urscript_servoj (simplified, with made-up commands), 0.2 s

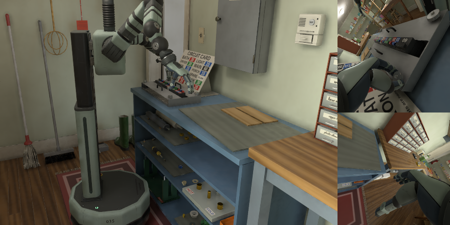R joints 141 5 -78 121 -50 3 -4, 343 -537 248, 0 0 -100, 77 -64 0, 81, tips 13 -10 103, 18 89 104, 3 90 105, -11 90 102. L joints 95 48 1 41 -67 -68 -76, 467 440 64, 0 -1 -100, 0 100 -1, 20, tips 15 -23 104, 18 -56 106, 6 -54 105, -9 -36 47. Torso joints 754. Base. Camera 75 -1700 566, 17 93 -33, 98 -18 1
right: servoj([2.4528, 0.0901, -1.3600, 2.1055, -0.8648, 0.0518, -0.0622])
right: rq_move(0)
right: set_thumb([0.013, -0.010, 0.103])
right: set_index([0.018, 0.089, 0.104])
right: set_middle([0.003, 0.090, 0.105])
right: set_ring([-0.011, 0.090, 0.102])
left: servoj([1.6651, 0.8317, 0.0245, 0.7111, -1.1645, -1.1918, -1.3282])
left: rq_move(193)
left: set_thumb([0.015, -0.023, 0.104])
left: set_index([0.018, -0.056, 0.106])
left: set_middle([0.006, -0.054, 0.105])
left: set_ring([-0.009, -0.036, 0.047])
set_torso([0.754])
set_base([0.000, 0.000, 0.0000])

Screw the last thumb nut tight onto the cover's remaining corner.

right: servoj([2.4532, 0.0892, -1.3602, 2.1069, -0.8647, 0.0524, -0.0628])
left: servoj([1.6948, 0.8232, -0.0677, 0.7453, -1.2071, -1.0877, -1.2589])
left: rq_move(242)
left: set_thumb([0.009, -0.056, 0.088])
left: set_index([0.017, -0.035, 0.097])
left: set_middle([0.005, -0.039, 0.098])
set_base([0.000, 0.000, 0.0002])
